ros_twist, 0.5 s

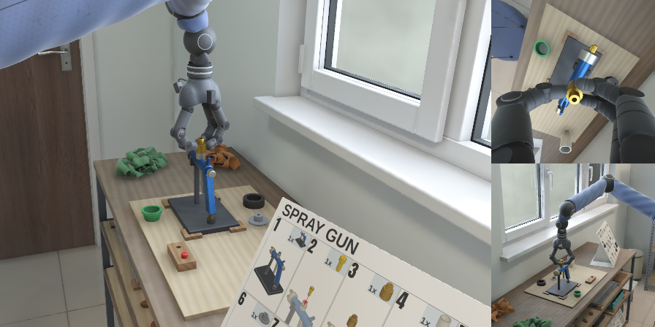R 757 -25 194, -1 0 -100, 98 18 -1, 14, tips 0 -20 158, 15 12 159, -15 21 161. Camera 152 -1059 603, 55 76 -35, 82 -58 3

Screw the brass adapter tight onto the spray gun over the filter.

twist: {linear: {x: 0.000, y: -0.002, z: 0.000}, angular: {x: 0.00, y: 0.00, z: 0.00}}
gripper: {position: 0.032}
thumb: {thumb_x: 0.000, thumb_y: -0.017, thumb_z: 0.003}
index: {index_x: 0.000, index_y: 0.031, index_z: 0.002}
middle: {middle_x: 0.000, middle_y: 0.018, middle_z: 0.002}
